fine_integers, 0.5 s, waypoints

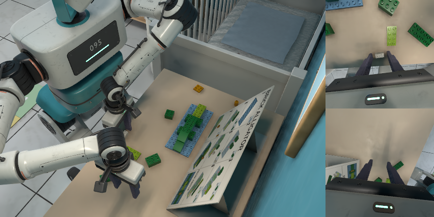R 461 -230 118, 0 0 -100, -98 -18 0, 54. L 266 -60 20, -1 0 -100, 22 -97 0, 54. Base. Camera 799 -419 977, -41 45 -79, 77 64 -4
46065,-22975,11770,24122,-20102,57,5445,26626,-5999,1988,-31213,-3549,91,5446,0,0,0

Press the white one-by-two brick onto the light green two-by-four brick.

46067,-22960,11760,24122,-20101,57,5445,26576,-5919,2007,-31225,-3582,48,2081,3,4,1
